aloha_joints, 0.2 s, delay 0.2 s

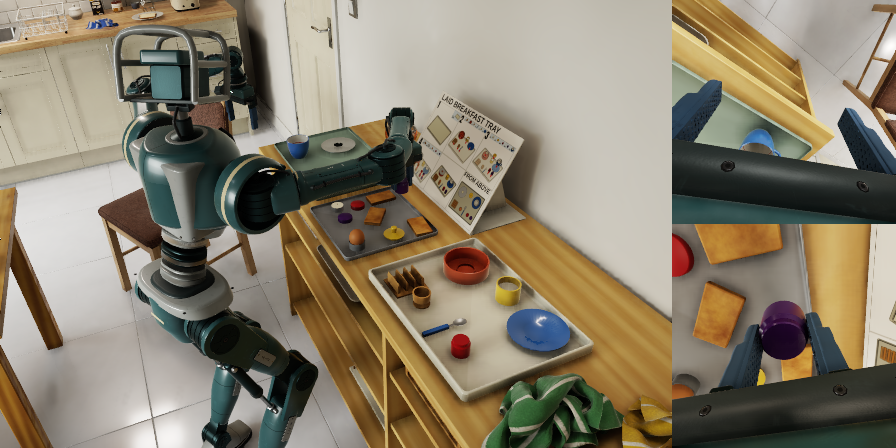R joints 93 30 -95 67 -86 86 -32, 582 -202 96, 1 1 -100, 93 -37 1, 41. L joints 103 66 -84 105 100 -105 41, 420 332 215, 0 0 -100, -1 100 0, 110. Torso joints 381. Base. Camera -618 -1193 976, 57 61 -55, 70 -71 -6
[1.797, 1.160, -1.470, 1.839, 1.748, -1.840, 0.720, 1.00, 1.620, 0.525, -1.666, 1.171, -1.504, 1.509, -0.555, 0.37, 0.381, 0.000, 0.000, 0.000]

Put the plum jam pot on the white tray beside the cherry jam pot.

[1.797, 1.161, -1.470, 1.839, 1.748, -1.839, 0.719, 1.00, 1.634, 0.499, -1.659, 1.154, -1.496, 1.527, -0.558, 0.33, 0.381, 0.000, 0.000, 0.000]
